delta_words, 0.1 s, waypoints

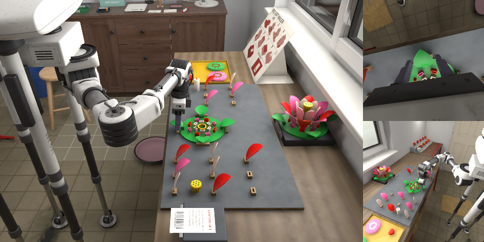R -34 679 967, -7 100 -1, 2 1 100, 59. Base. Camera 733, -2 57 82, 100 3 0

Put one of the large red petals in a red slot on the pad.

R right 2 up 29 near 3 B500501500
